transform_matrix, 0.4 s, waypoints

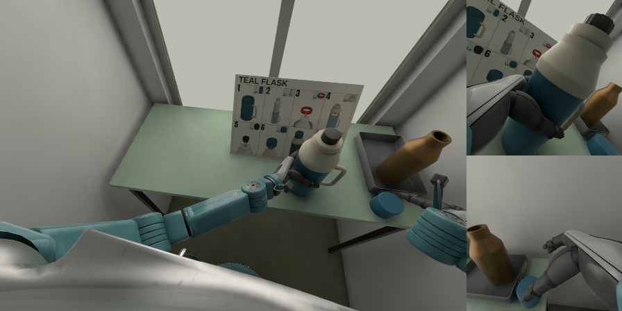R 421 -415 180, 70 -7 -72, -11 -99 0, 94, tips 15 -8 124, 24 101 126, 6 101 125. L 486 -149 110, 22 -93 -31, -97 -23 -1, 96, tips 16 -2 126, 22 -117 115, 5 -115 122. Camera 133 18 642, 55 14 -83, 25 -97 0
right matrix: 0.711 -0.108 0.695 0.421 -0.078 -0.994 -0.074 -0.415 0.699 -0.002 -0.715 0.180; gripper: 0.094; thumb: 0.015 -0.008 0.124; index: 0.024 0.101 0.126; middle: 0.006 0.101 0.125
left matrix: 0.063 -0.974 0.216 0.486 -0.302 -0.225 -0.926 -0.149 0.951 -0.007 -0.308 0.110; gripper: 0.096; thumb: 0.016 -0.002 0.126; index: 0.022 -0.117 0.115; middle: 0.005 -0.115 0.122

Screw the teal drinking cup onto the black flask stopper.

right matrix: 0.581 -0.098 0.808 0.426 -0.055 -0.995 -0.081 -0.417 0.812 0.003 -0.583 0.065; thumb: 0.014 -0.008 0.124
left matrix: 0.072 -0.973 0.217 0.486 -0.304 -0.229 -0.925 -0.148 0.950 0.001 -0.312 0.107; gripper: 0.084; thumb: 0.015 -0.048 0.121; index: 0.022 -0.105 0.119; middle: 0.003 -0.082 0.125
